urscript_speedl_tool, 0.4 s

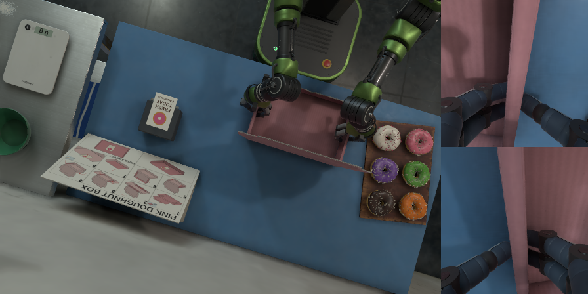R 123 1353 175, 1 97 -26, 95 -8 -29, 5, tips 0 -10 141, 12 13 144, -12 13 145. L 436 1352 79, -15 97 -21, 95 9 -29, 6, tips 0 12 143, 12 -11 144, -12 -11 144. Base. Camera 1377, 0 100 3, 100 0 0

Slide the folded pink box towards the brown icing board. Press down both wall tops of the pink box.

speedl(in_tool([0.000, 0.000, 0.000, 0.00, 0.00, 0.00]), a=5) # right
rq_move(214) # right
set_thumb([0.000, -0.027, 0.006]) # right
set_index([0.000, 0.022, 0.005]) # right
set_middle([0.000, 0.023, 0.003]) # right
speedl(in_tool([0.000, 0.000, 0.000, 0.00, 0.00, 0.00]), a=5) # left
rq_move(213) # left
set_thumb([0.000, 0.027, 0.005]) # left
set_index([0.000, -0.024, 0.005]) # left
set_middle([0.000, -0.024, 0.005]) # left
set_base([0.000, 0.000, 0.000])
